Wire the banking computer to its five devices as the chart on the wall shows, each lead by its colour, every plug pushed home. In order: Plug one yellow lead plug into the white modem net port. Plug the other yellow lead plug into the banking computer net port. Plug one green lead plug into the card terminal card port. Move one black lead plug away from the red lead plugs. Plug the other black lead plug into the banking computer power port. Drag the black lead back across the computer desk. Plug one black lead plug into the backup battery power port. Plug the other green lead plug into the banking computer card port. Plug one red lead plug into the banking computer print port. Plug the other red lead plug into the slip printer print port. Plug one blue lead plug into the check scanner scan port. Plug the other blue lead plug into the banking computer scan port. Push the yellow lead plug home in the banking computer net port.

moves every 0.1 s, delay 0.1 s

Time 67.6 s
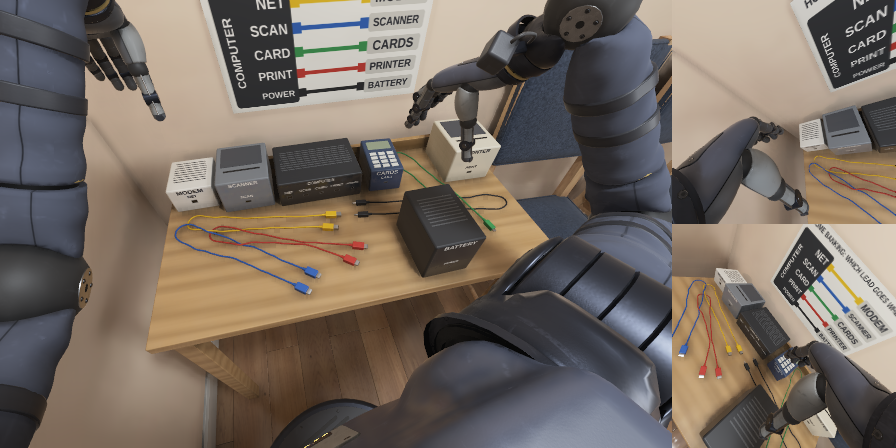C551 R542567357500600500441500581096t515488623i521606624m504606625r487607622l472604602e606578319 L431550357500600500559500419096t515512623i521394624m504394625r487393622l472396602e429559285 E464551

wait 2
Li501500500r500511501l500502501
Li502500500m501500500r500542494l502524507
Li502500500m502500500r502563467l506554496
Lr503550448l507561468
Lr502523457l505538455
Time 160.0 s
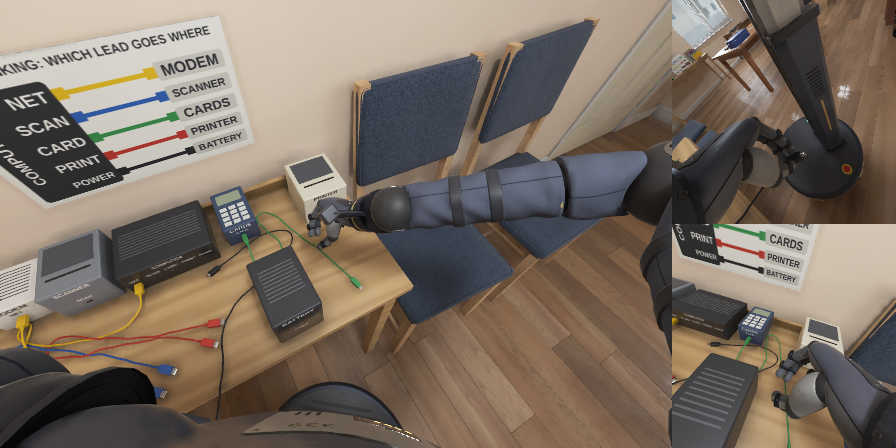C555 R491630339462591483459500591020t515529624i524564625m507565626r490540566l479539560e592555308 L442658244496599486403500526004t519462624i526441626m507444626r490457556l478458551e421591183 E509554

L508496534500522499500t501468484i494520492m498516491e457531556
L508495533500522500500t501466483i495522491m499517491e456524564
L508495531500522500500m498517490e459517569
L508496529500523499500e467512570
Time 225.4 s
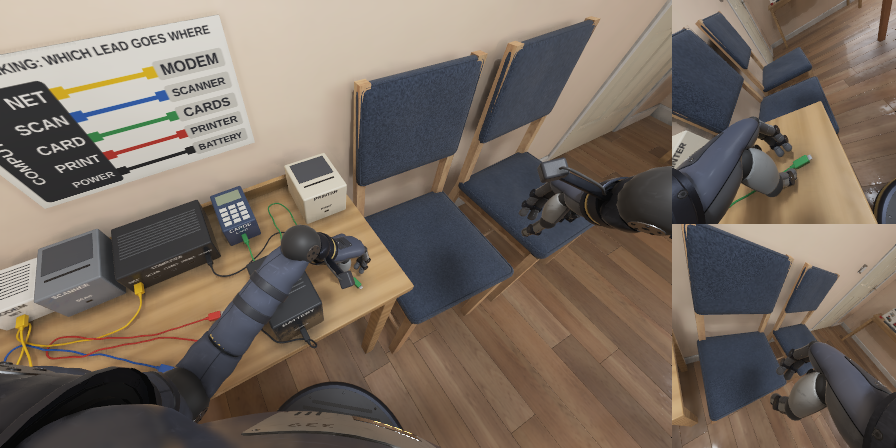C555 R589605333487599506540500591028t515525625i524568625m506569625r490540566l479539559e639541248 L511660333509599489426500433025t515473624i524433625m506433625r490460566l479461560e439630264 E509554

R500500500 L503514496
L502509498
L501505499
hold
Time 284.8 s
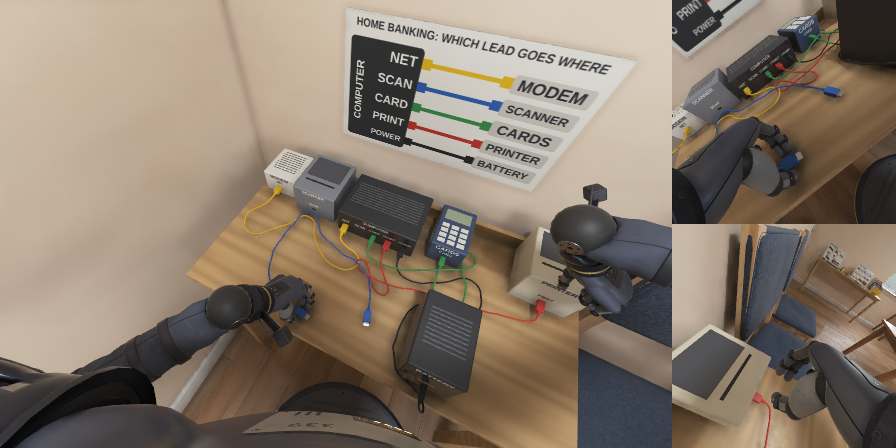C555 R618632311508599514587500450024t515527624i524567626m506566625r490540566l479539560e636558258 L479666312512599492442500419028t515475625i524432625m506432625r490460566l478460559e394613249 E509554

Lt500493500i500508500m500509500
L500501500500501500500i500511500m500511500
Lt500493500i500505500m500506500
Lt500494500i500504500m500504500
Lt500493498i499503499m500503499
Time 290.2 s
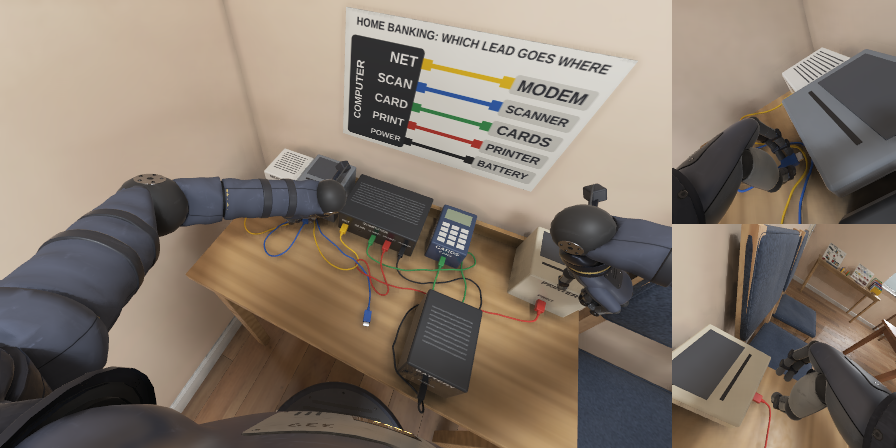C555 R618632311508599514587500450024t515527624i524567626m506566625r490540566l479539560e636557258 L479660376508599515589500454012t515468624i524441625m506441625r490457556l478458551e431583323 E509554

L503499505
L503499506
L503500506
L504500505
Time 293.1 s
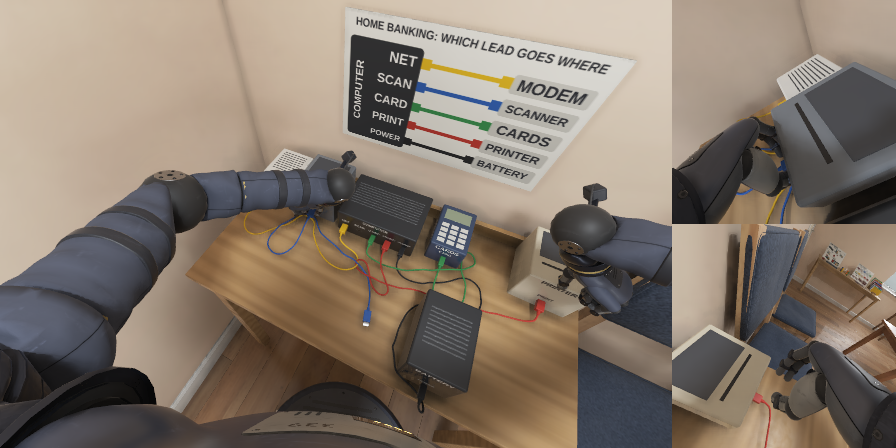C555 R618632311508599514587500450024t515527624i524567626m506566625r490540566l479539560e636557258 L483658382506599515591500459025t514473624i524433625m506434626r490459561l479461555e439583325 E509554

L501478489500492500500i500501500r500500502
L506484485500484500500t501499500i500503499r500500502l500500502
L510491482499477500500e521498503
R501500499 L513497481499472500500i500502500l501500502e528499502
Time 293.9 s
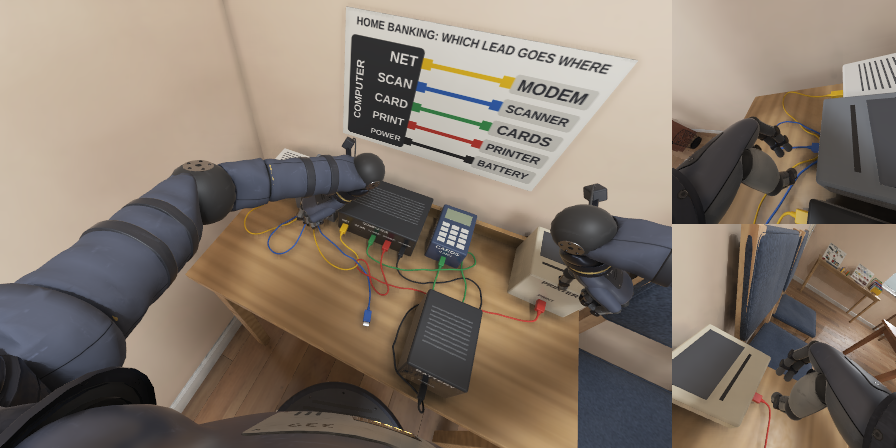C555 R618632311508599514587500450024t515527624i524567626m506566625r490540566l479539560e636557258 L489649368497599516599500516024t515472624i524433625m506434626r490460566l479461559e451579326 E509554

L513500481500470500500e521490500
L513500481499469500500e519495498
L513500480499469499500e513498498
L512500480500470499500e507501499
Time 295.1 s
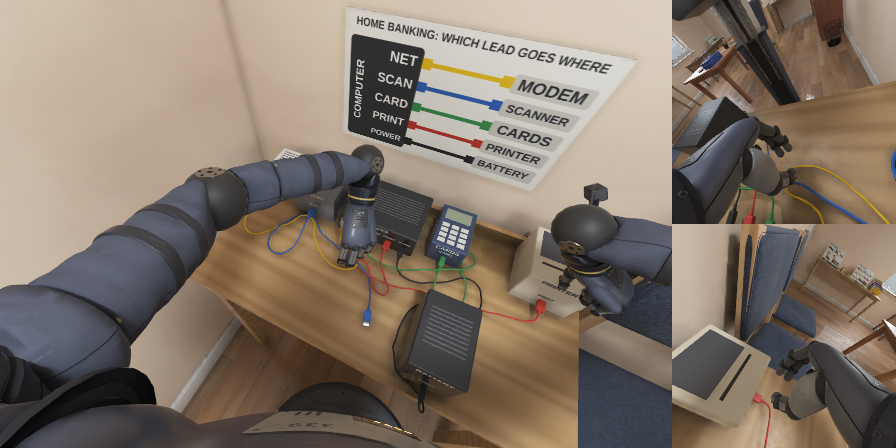C555 R618631310508599514587500450024t515527624i524567626m506566625r490540566l479539560e636557258 L506649341485599499493500600024t515472624i524433626m506434626r490460566l479461559e455581325 E509554

L512500481500469500500
L511501480500470500500e470515492
R500500500 L511503480500470499500e469517489
L511504480500469499500e470516488
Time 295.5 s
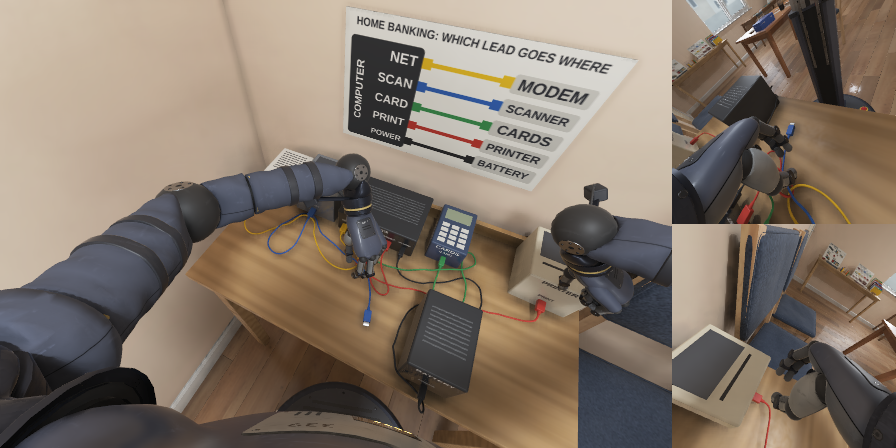C555 R618631310508599514587500450024t515527624i524567626m506566625r490540566l479539560e636557258 L512650332487599492449500586024t515472624i524433625m506434626r490460566l479461559e443587323 E509554

L511505481501469500500
L511506481501469500500
L511506480500470499500
L510506481500472499500
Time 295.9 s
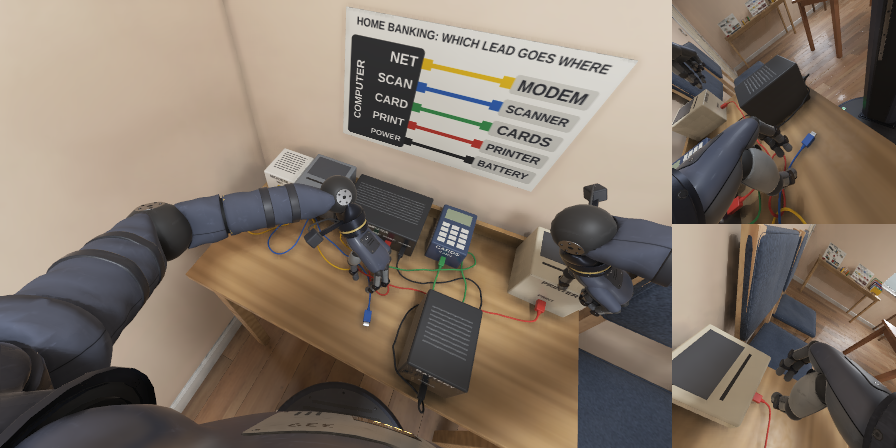C555 R618632311508599514587500450024t515527624i524567626m506566625r490540566l479539560e636557258 L517652323492599488415499553024t515472624i524433625m506434626r490460566l479461559e431593318 E509554

L509505483500475500500
L507503488500482500500
L504502493500489500500
L502501497
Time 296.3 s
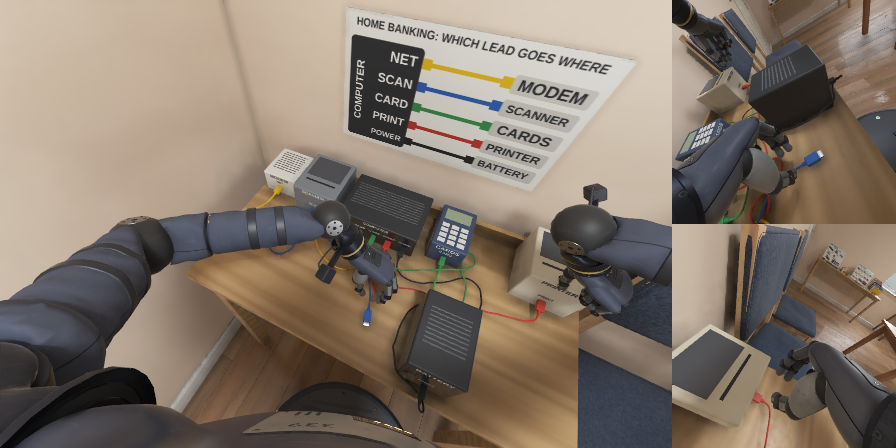C555 R618632311508599514587500450024t515527624i524567626m506566625r490540566l479539560e636557258 L521654317496599486403500523024t515472624i524433625m506434626r490460566l479461559e424596313 E509554

hold
hold
L499504497t500503500i500498500m500497500
L498510493
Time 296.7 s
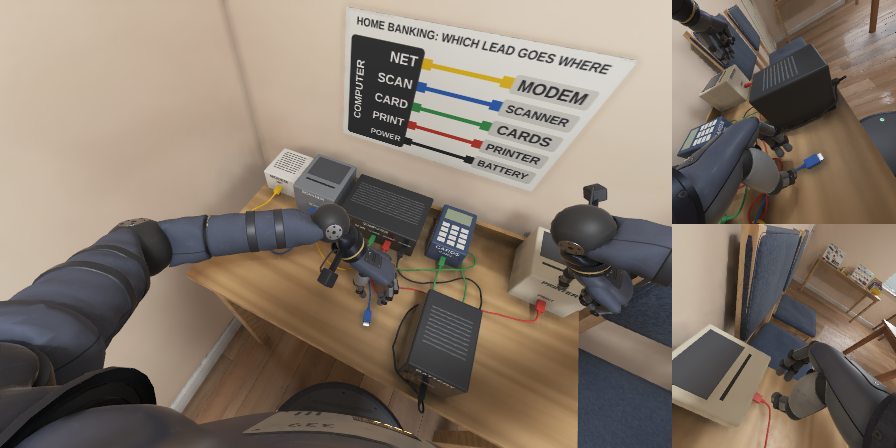C555 R618632311508599514587500450024t515527624i524567626m506566625r490540566l479539560e636557258 L521654316497599486402500520024t515473624i524433626m506434626r490460566l479461559e423597313 E509554

L497516488
L496520486
L496520488
L498516493
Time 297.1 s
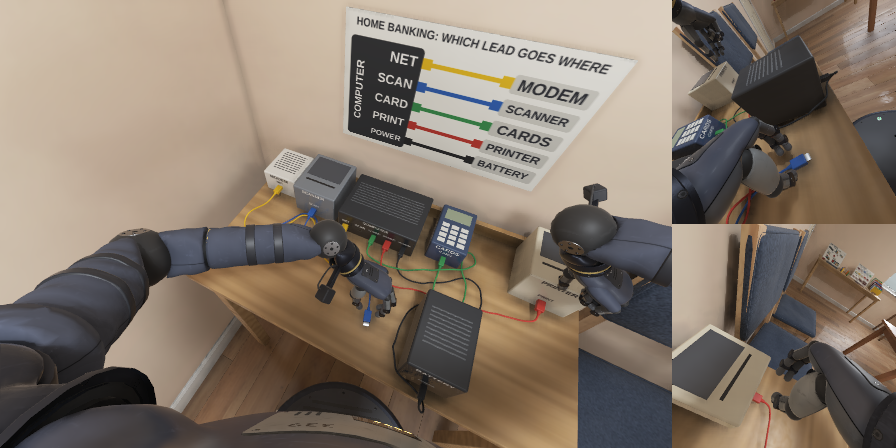C555 R618632311508599514587500450024t515527624i524567626m506566625r490540566l479539560e636557258 L520660312496599486402499521029t515475624i524432626m506431626r490460566l479461559e422600310 E509554

L499510496
L500505498
L500502500
L500501500
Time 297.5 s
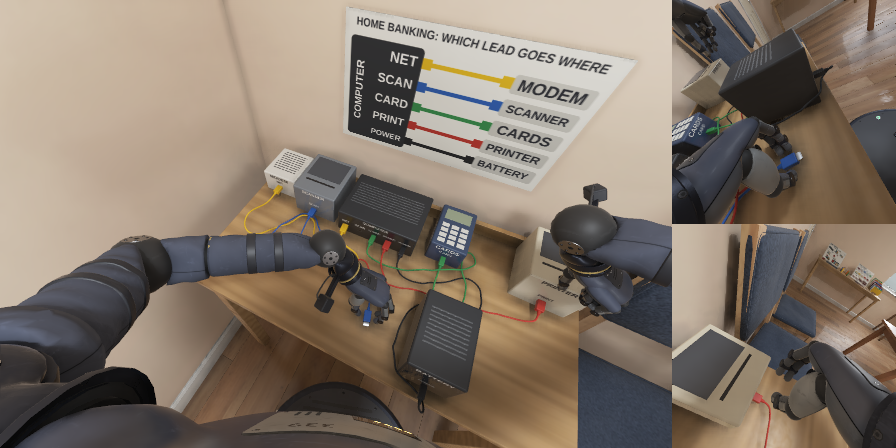C555 R618632311508599514587500450024t515527624i524567626m506566625r490540566l479539560e636557258 L519666310497599486402500521029t515475624i524432626m506431625r490460566l479461559e422602308 E509554

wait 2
Lt500491500i500509500m500509500
L499500500t500488500i500512500m500512500
Lt500496499i499502499m500502499
Lt501486496i498506497m500506497r500500498l500500499
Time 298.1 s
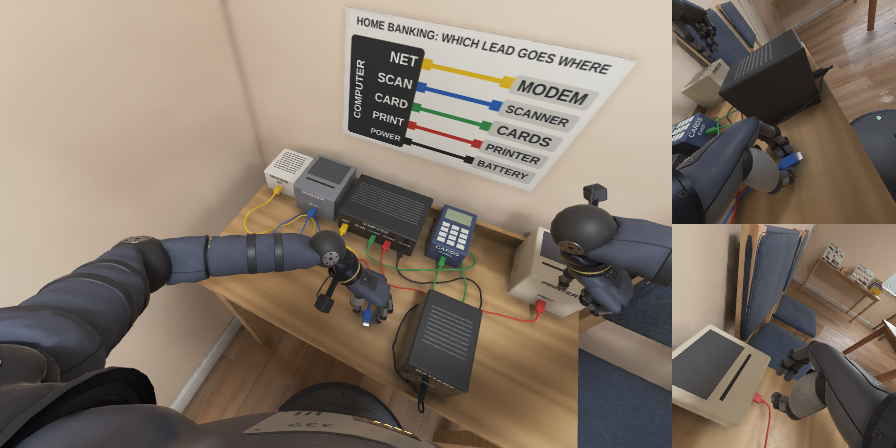C555 R618632311508599514587500450024t515527624i524567626m506566625r490540566l479539560e636557258 L519666310497599486402500521015t515469624i524438626m506438626r490460566l479461559e422602308 E509554

Lt503474489i497512495m500511494r500500497l500500497
Lt504468486i497517494m499516493
Li498517494r500500497l501499497
L500498500r500500497
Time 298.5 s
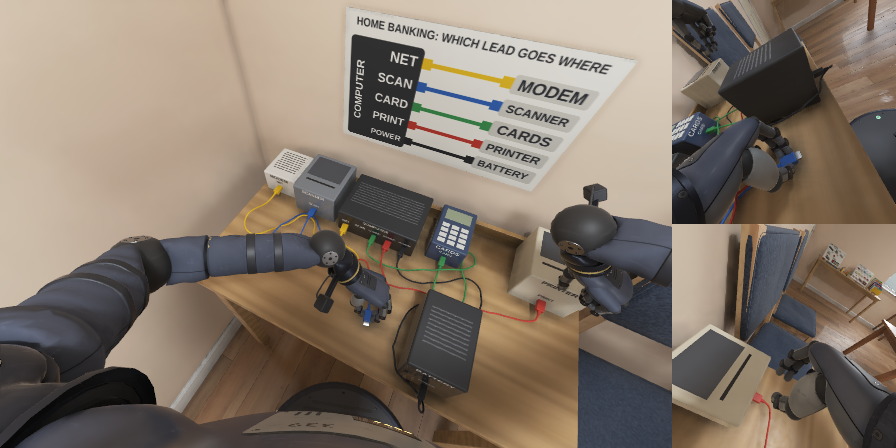C555 R618632311508599514587500450024t515527624i524567626m506566625r490540566l479539560e636557258 L519666310497599486402499521011t515465623i523439625m507439624r490460564l479461557e422602308 E509554

L500496500l501499498
L500492500500501499500r500500497l500500498
L498486497500504499500
L496482493500508500500r500499497l500500498
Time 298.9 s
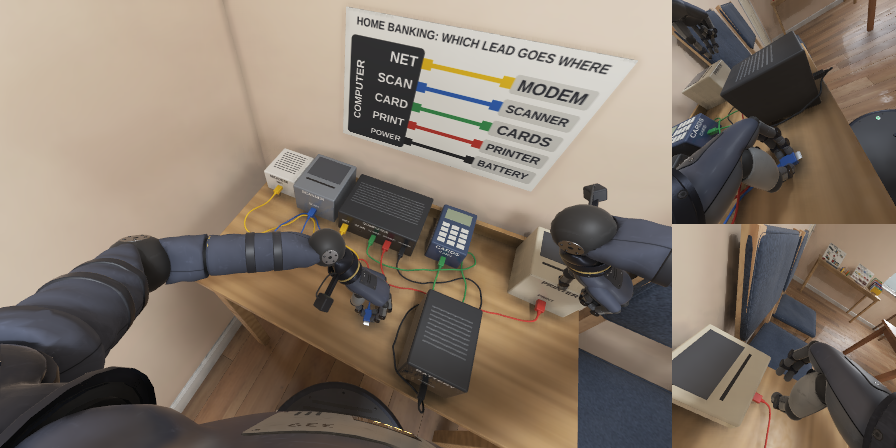C555 R618632311508599514587500450024t515527624i524567626m506566625r490540566l479539560e636557258 L519664310497599486402500521011t515465624i524440625m505439624r490460561l479460554e422602308 E509554

L494482489500515500500
L491485486500522500500
L489490488500527501500r500499498l500499499
L489494492500530500500
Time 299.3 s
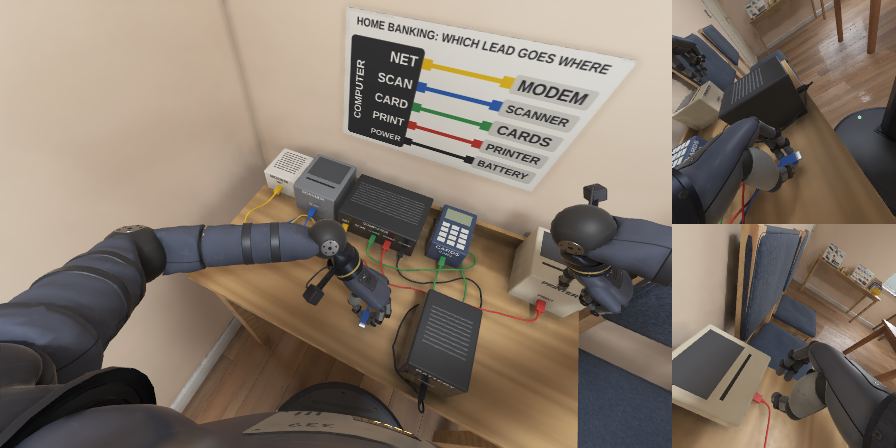C555 R618632311508599514587500450024t515527624i524567626m506566625r490540566l479539560e636557258 L516657305494599487409500542011t515466624i524440625m505439624r490459558l479460552e421598311 E509554

L490496498499531500500
L490497501499531501500t503470486r499499499l500499499
L490497503500531500500
L490497503500531500500
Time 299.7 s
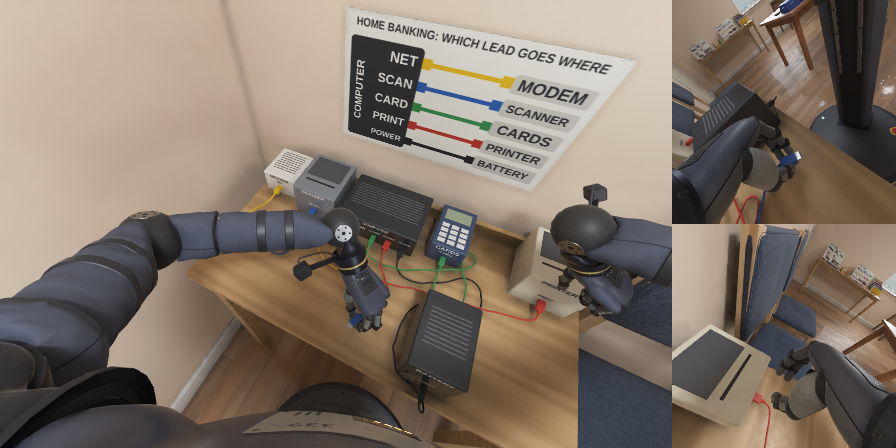C555 R618632311508599514587500450024t515527624i524567626m506566625r490540566l479539560e636557258 L511654304489599491438500578011t515466624i524440625m505440624r490458556l478459551e428595316 E509554

L490497502500531500500
L490497503500531500500
L490498504500531501500
L491498506500531501500
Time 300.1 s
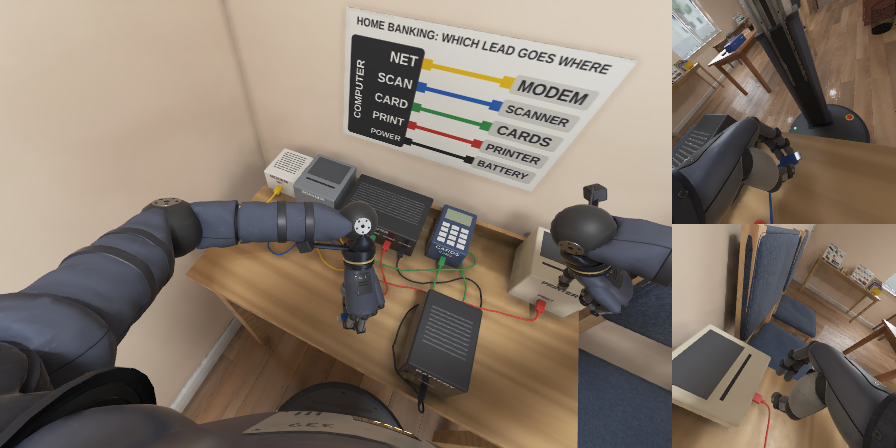C555 R618632311508599514587500450024t515527624i524567626m506566625r490540566l479539560e636557258 L507653305487599496475500597011t515466624i524440625m505440624r490457556l478458551e437591320 E509554

L493498509500531500500
L494498511500531500500
L495499511500531500500
L495500512500531500500
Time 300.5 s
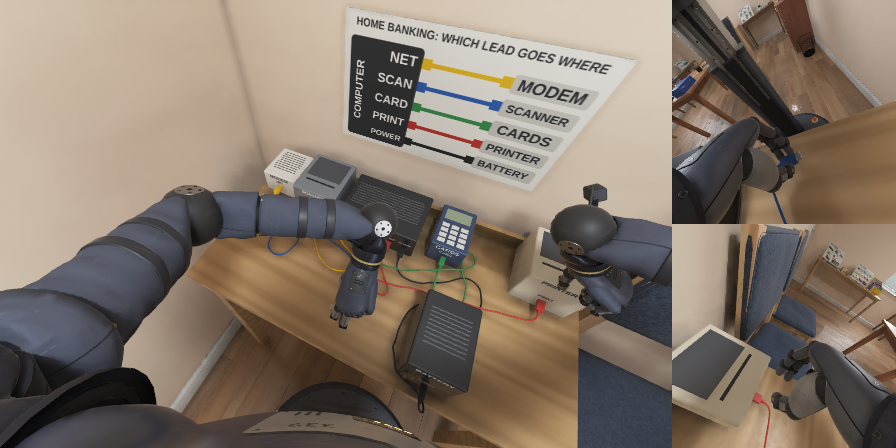C555 R618632311508599514587500450024t515527624i524567626m506566625r490540566l479539560e636557258 L504653309487599503523500597011t515466624i524440625m505440624r490457556l478458551e445587323 E509554

L495499513500531500500e519479509
L495499512500531501500e517477509
L495499513501531500500
L495499512500531500500
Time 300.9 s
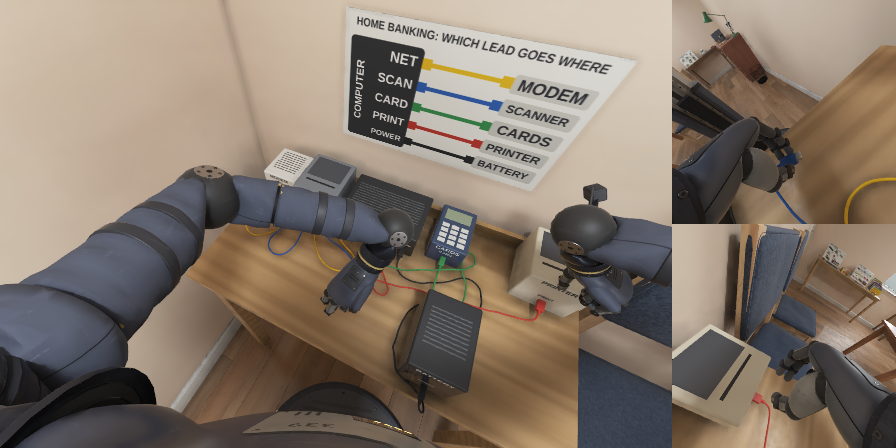C555 R618632311508599514587500450024t515527624i524567626m506566625r490540566l479539560e636557258 L501652315490599508565500576011t515466624i524440625m505439624r490457556l478458551e453580326 E509554

L495498513500531500500
L496499514500531500500
L499499517500530500500
L502500520500530500500
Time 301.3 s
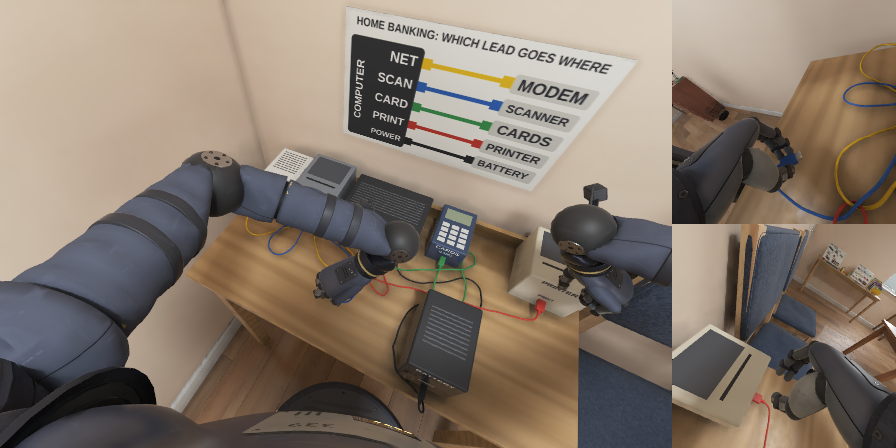C555 R618631311508599514587500450024t515527624i524567626m506566625r490540566l479539560e636557258 L499652322496599513595500531011t515466624i524440625m505439624r490457556l478458551e456575327 E509554

L504500522500531500500
L506500523500531500500
L506500523500529500500
L505500520501525500500e495493502
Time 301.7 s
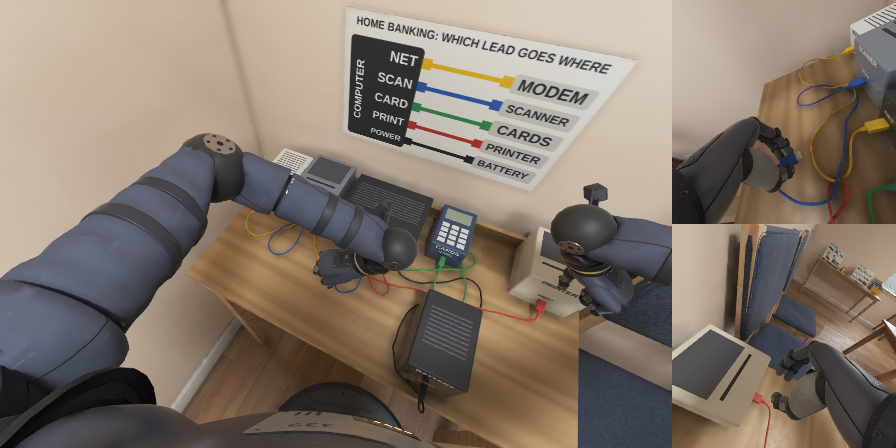C555 R618631311508599514587500450024t515527624i524567626m506566625r490540566l479539560e636557258 L501652331502599513599500485011t515465624i524440625m505439624r490457556l478458551e458568329 E509554

L503499514501518500500e493495502
L502500508500511500500
L501500504500505500500
hold
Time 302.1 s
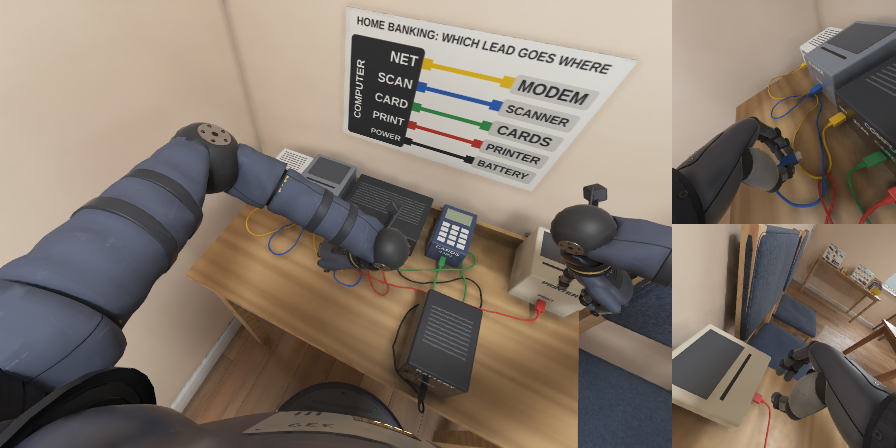C555 R618631311508599514587500450024t515527624i524567626m506566625r490540566l479539560e636557258 L503652338505599512590500457011t515466624i524440625m505439624r490457556l478458551e456565330 E509554

L500500500500500499500
hold
hold
L503502507
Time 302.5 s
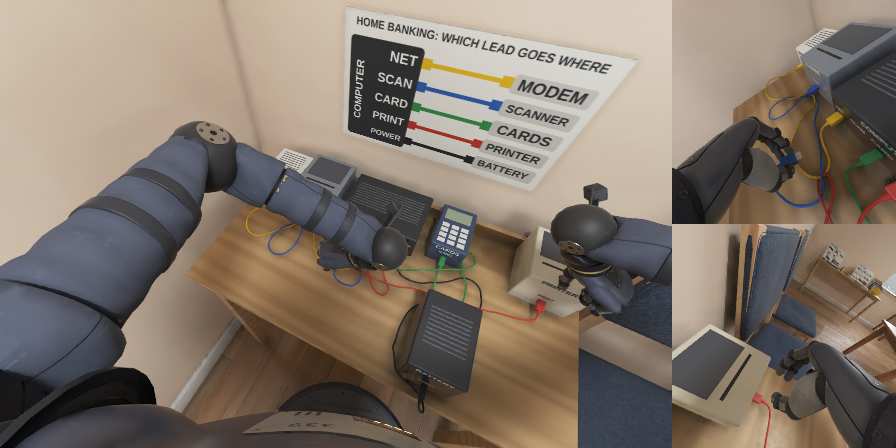C555 R618631311508599514587500450024t515527624i524567626m506566625r490540566l479539560e636557258 L503652338506599512590500456011t515466624i524440625m505439624r490457556l478458551e456565330 E509554

L507504515501499500500t503470486m500515492
L512508524
L515511531502499499500
L516512532
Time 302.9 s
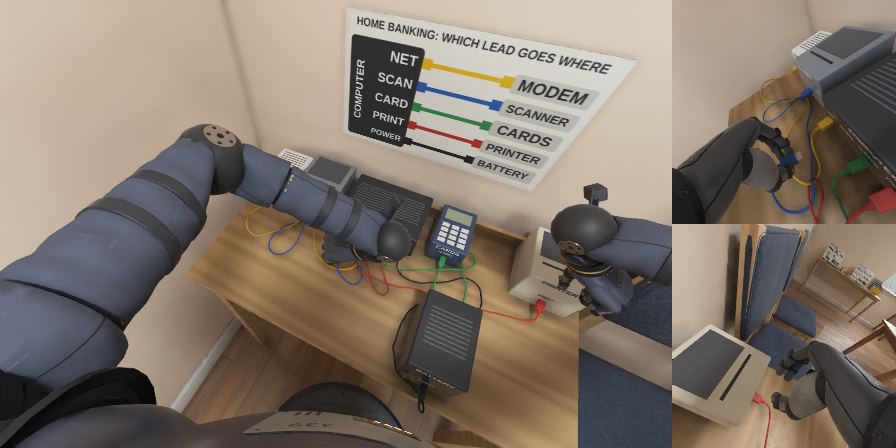C555 R618631311508599514587500450024t515527624i524567626m506566625r490540566l479539560e636557258 L506654345506599513590500457011t514466624i524440625m506439624r490457556l478458551e459566329 E509554

L514511528502500499500e513513494
L510508519e506515494
L505505511e503511496
hold
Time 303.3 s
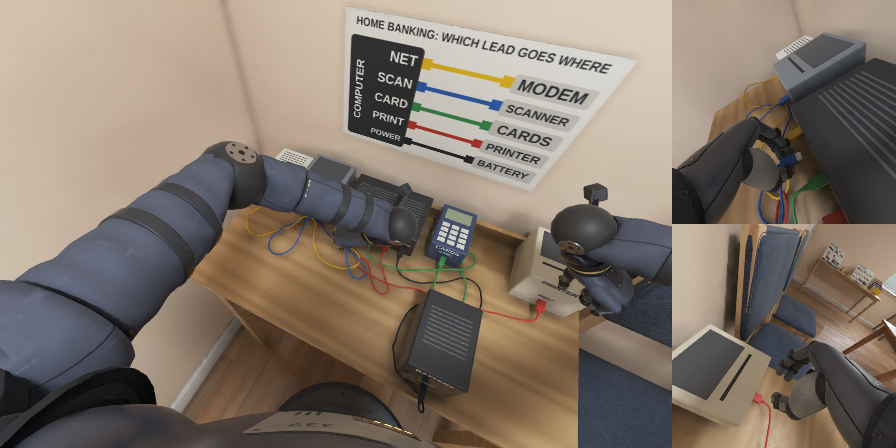C555 R618631311508599514587500450024t515527624i524567626m506566625r490540566l479539560e636557258 L512658356507599515590500457011t514466624i524440625m506439624r490457556l478458551e464572327 E509554

hold
L500500500
hold
L500500501500499500500
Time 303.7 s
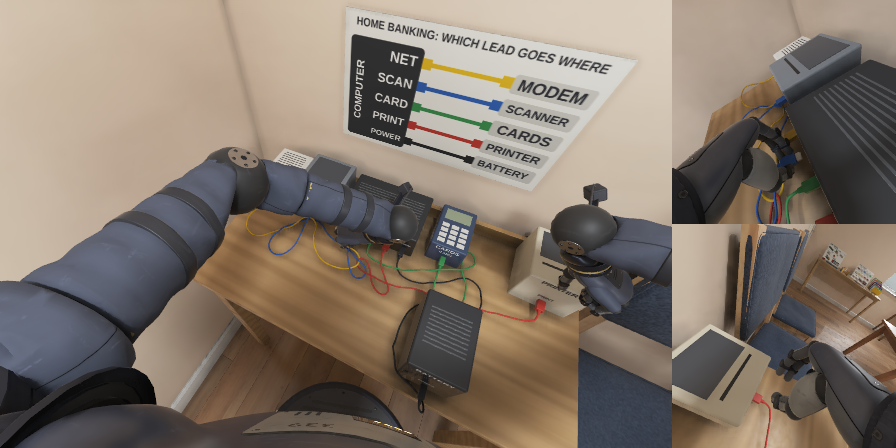C555 R618632311508599514587500450024t515527624i524567626m506566625r490540566l479539560e636557258 L513659358507599515590500457011t514466624i524440625m506439624r490457556l478458551e465573326 E509554

L502500503500498500500
L503500505499496500500e503509496
L503500506e502511496
L503500507e503506497
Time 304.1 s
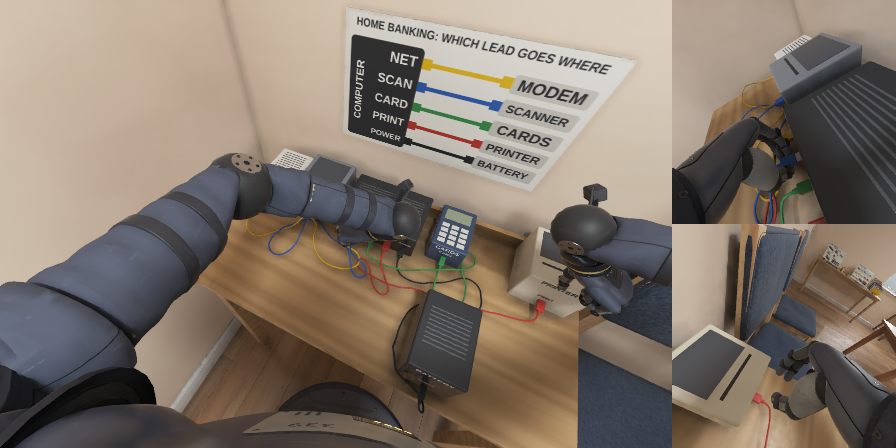C555 R618632311508599514587500450024t515527624i524567626m506566625r490540566l479539560e636557258 L513660360507599515592500461011t514466624i524440625m506439624r490457556l478458551e466575326 E509554

L504500507501499500500e504505497
L504500505e504506497
L503500504
Lt506470486i497515494m499516492
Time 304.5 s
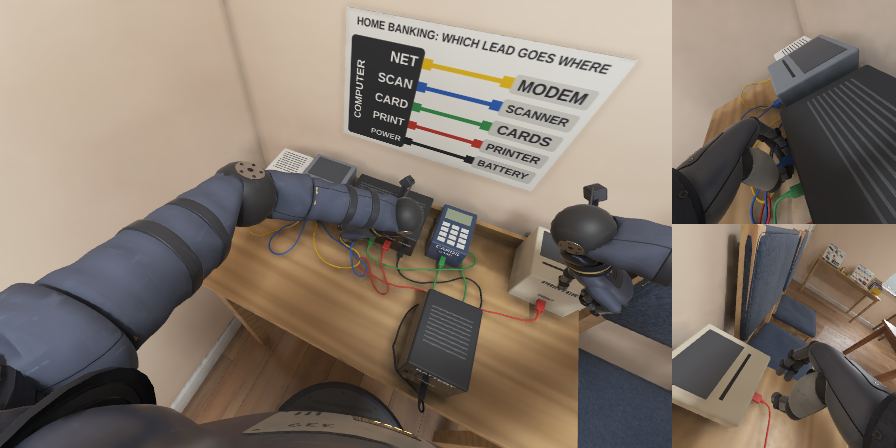C555 R618631311508599514587500450024t515527624i524567626m506566625r490540566l479539560e636557258 L515659362506599515592500462010t513465623i524440625m506439624r490457556l478458551e467577325 E509554

hold
hold
L503500504
L505500506500499500500e504505496
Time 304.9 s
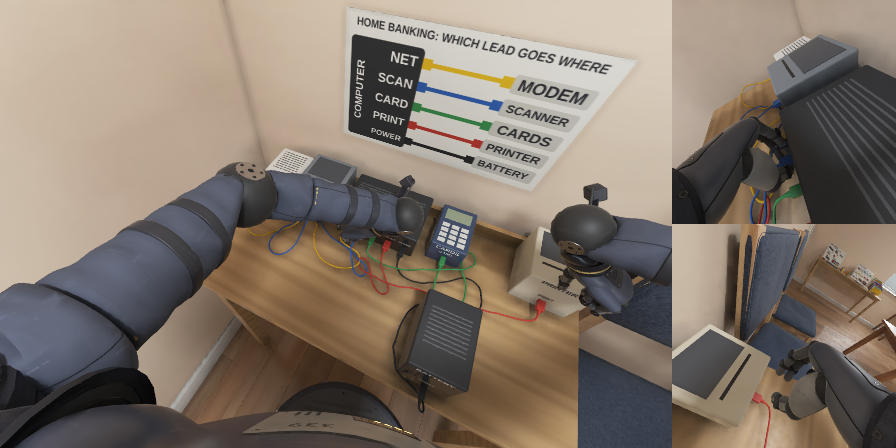C555 R618631311508599514587500450024t515527624i524567626m506566625r490540566l479539560e636557258 L515659362506599515592500462010t513465623i524440625m505439624r490457556l478458551e467578324 E509554

L506501507e505508495
L507501508501499499500e505506496
L507501509e506505497
L507501509501500499500t507470486m501515493e506505496
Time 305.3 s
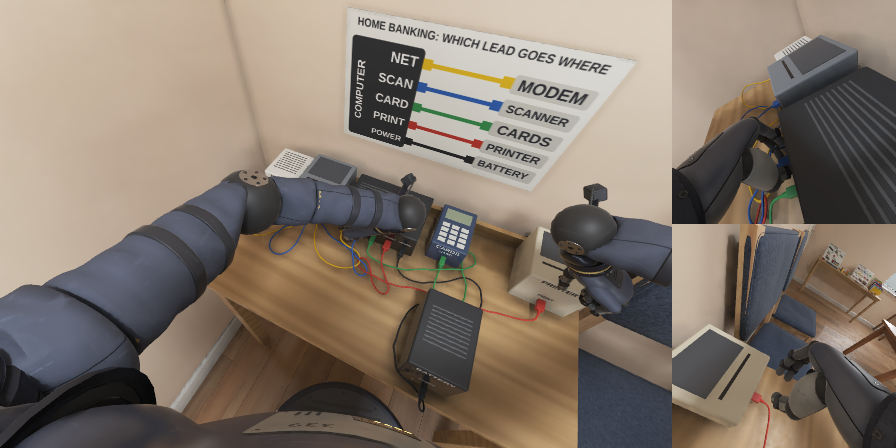C554 R618631311508599514587500450024t515527624i524567626m506566625r490540566l479539560e637557259 L516659364505599515593500464010t512465623i524440625m505439624r490457556l478458551e469580324 E509554

L506501506
hold
hold
R500498499 L506501506500501499500t505477491i498512496m499512495
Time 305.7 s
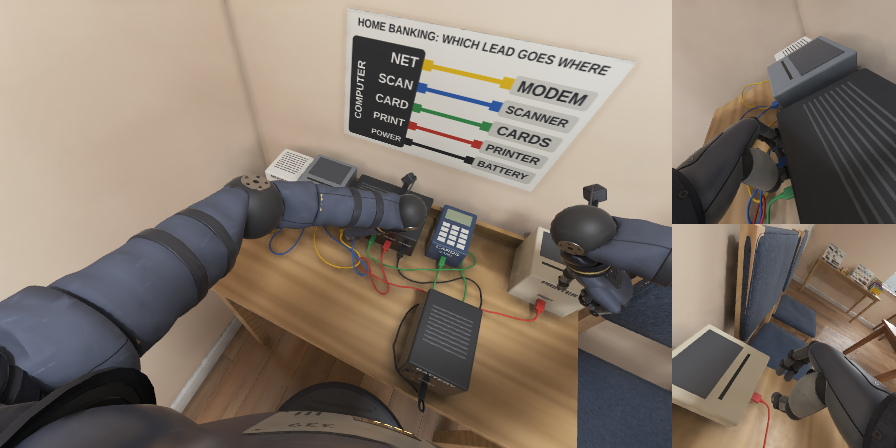C554 R618631311508599514587500450024t515527624i524567626m506566625r490540566l479539560e637557259 L516660364505599515594501465010t512465623i523440625m507438625r490457556l478458551e470582323 E509554

R499494494 L505501505t502492498i499504499m500504499e500504499
R498488487 L503501503t500501500i500499500m500499500
R496483482 L502502502t501502500i501498500m500498500
R495480479 L501502501t501503500i501497500m500497500
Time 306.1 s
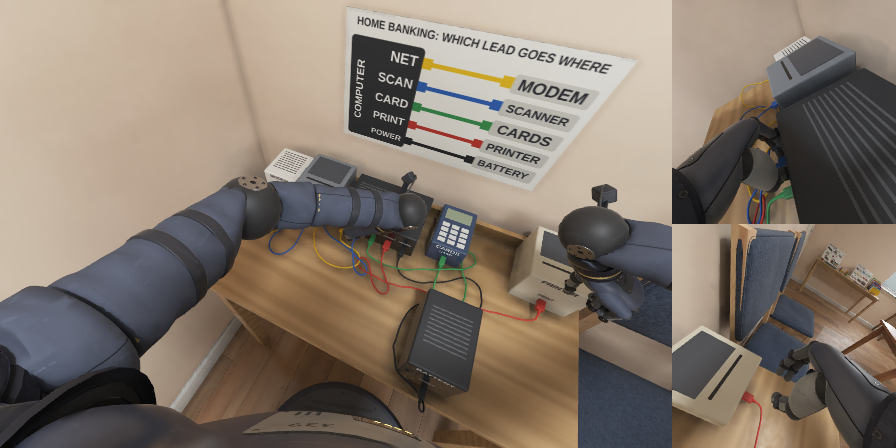C555 R617627306508599514587500450024t515527624i524567626m506566625r490540566l479539560e637556255 L516659364505599515593501465013t511466623i523438625m506436625r490457556l478458551e469582322 E509554

R495481479 L500501501t501504500i501497500m500497500
R496486485 L500500501t500503500i501497500
R497491492 L499498501
R498496497 L497491500i500497500
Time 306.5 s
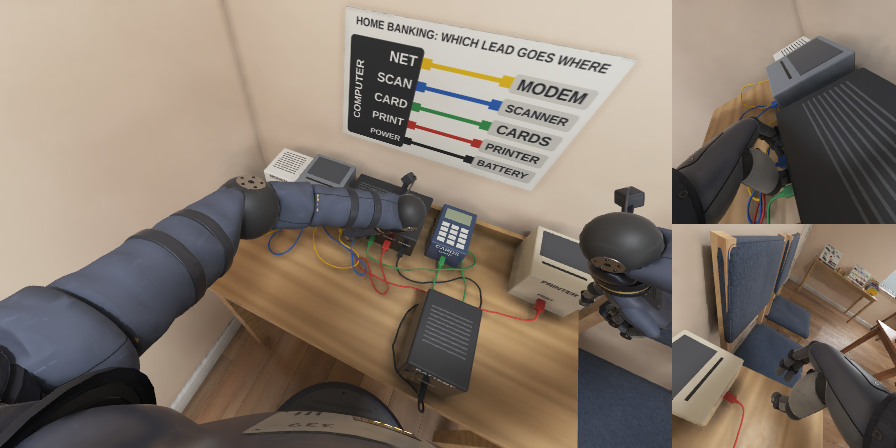C555 R615619298508599514587500450024t515527624i524567626m506566625r490540566l479539560e639553248 L516659363506599515593500464020t512470623i523436625m506434625r490457556l478458551e468582322 E509554

L496483498
L490475495500503500500i500498500m500502500
L481469494500507500500t501502500i500501500m500501500r500502502l500501501
L469467494500512500500t502502501r500502506l501502505
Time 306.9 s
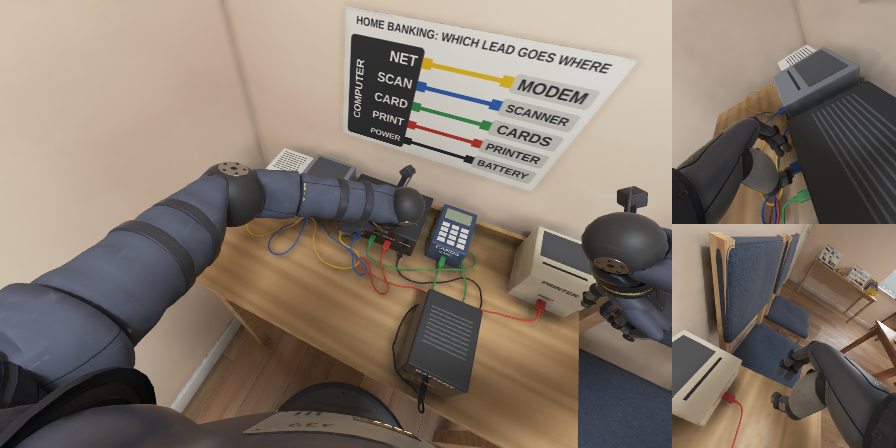C555 R614619297508599514587500450024t515527624i524567626m506566625r490540566l479539560e639553247 L512650362506599515592500461021t512470623i523433625m506434625r490458556l478458551e462578325 E509554

R500499499 L460467494499517500500t503502501i500501500r500500505l500501504
L453468495499521500500r500500503l501502504
L449469495499522501500r500500502l501502503
L449470495499522501500t501501500r500500502l501501503
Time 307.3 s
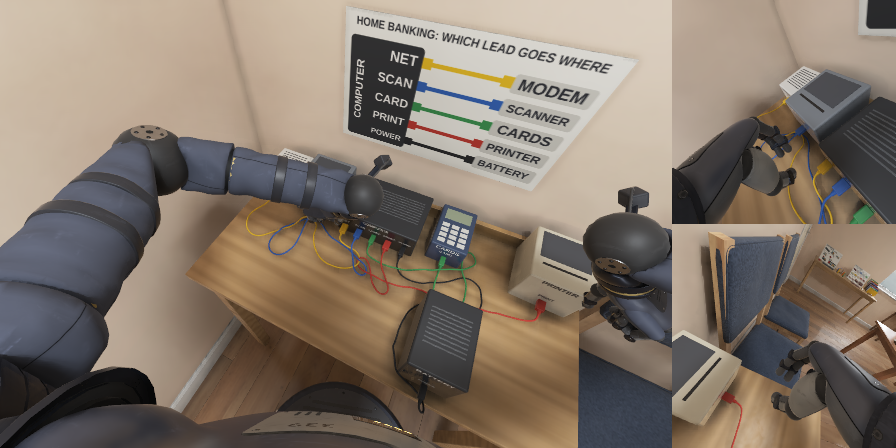C555 R614619297508599514587500450024t515527624i524567626m506566625r490540566l479539560e639553246 L494636359510599513578500437022t515472624i523434625m506434625r490459561l478461556e437567330 E509554

L450469495499522501500r500500502
L449469495499522501500r500500502
L449470495499522500500r500500502l500500502
L449470495499522500500r500500502e431482452
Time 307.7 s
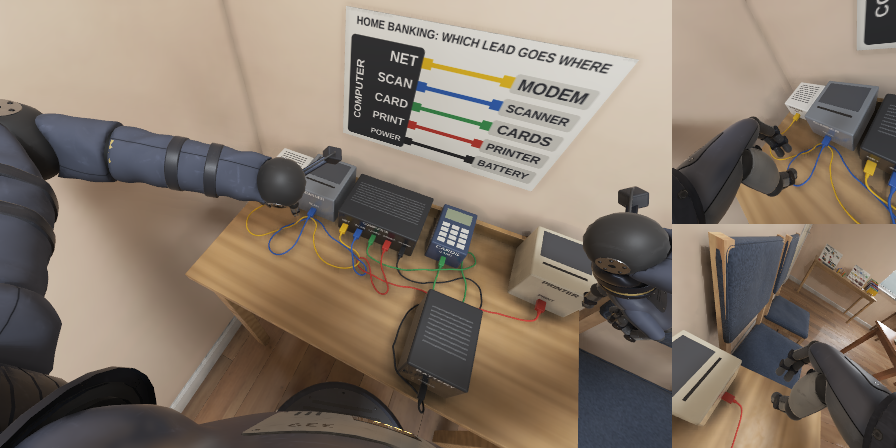C555 R614619297508599514587500450024t515527624i524567626m506566625r490540566l479539560e639553246 L472622357512599508552500415023t515473624i523434625m506434625r490459564l479461558e407553322 E509554

L450470495499522501500e437489443
L453472496500520501500r500501501
L459475496500518500500
L472482498500513500500
